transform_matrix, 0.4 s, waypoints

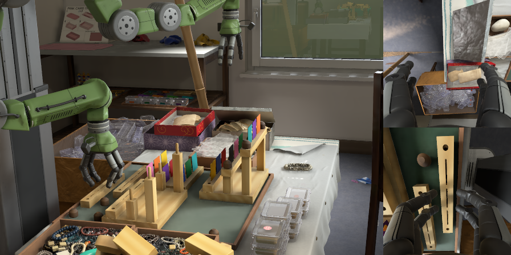R 200 -16 44, 1 0 -100, -100 -4 -1, 36, tips 18 -26 147, 18 26 147, -18 26 147, -18 -26 146. L 383 668 294, 0 0 -100, 0 -100 0, 126, tips 18 74 147, 18 -74 147, -18 -74 147, -18 74 147. Base. Camera 980 -1340 621, -34 90 -27, 94 35 -3
right matrix: 0.036 -0.999 0.006 0.200 -0.999 -0.036 0.000 -0.016 0.000 -0.006 -1.000 0.044; gripper: 0.036; thumb: 0.018 -0.026 0.147; index: 0.018 0.026 0.147; middle: -0.018 0.026 0.147; ring: -0.018 -0.026 0.146
left matrix: 1.000 0.000 -0.002 0.383 0.000 -1.000 -0.002 0.668 -0.002 0.002 -1.000 0.294; gripper: 0.126; thumb: 0.018 0.074 0.147; index: 0.018 -0.074 0.147; middle: -0.018 -0.074 0.147; ring: -0.018 0.074 0.147
base: 0.000 0.000 0.000

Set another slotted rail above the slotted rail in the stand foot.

right matrix: 0.027 -1.000 0.004 0.201 -1.000 -0.027 0.000 -0.017 0.000 -0.004 -1.000 0.034; gripper: 0.030; thumb: 0.018 -0.022 0.147; index: 0.018 0.022 0.147; middle: -0.018 0.022 0.147; ring: -0.018 -0.023 0.146
left matrix: 1.000 0.000 -0.001 0.382 0.000 -1.000 -0.001 0.668 -0.001 0.001 -1.000 0.294
